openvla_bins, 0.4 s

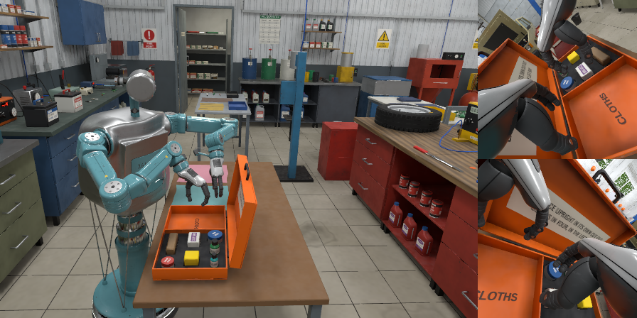R -168 166 1358, -2 94 34, 91 16 -39, 51, tips 15 14 124, 21 79 125, 4 80 126. L -99 136 1459, -1 94 34, -25 -33 91, 65, tips 16 -7 125, 21 -87 125, 4 -87 125. Base. Camera 1580, 3 -94 -34

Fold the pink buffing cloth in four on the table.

138 121 147 127 144 132 135 128 128 128 128 128 128 128 128 128 126 100 193 126 158 140 171 128 128 128 128 128 128 128 128 128 128 128 128
